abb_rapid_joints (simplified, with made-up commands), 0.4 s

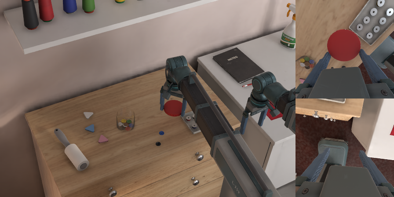R joints -3 2 25 0 -90 0, 479 -149 954, 0 1 -100, 4 -100 -1, 80. L joints -8 124 124 0 -90 -41, 694 85 954, 0 0 -100, -75 -66 0, 77. Torso joints 704. Camera -419 817 2321, 62 -35 -70, -46 -89 3
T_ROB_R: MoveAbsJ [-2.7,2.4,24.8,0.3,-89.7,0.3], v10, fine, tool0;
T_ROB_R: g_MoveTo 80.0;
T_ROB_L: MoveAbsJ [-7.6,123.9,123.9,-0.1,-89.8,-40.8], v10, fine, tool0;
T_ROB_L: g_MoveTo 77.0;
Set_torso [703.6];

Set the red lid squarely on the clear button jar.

T_ROB_L: MoveAbsJ [-7.1,126.0,126.0,0.0,-90.2,-34.3], v30, fine, tool0;
T_ROB_L: g_MoveTo 67.2;
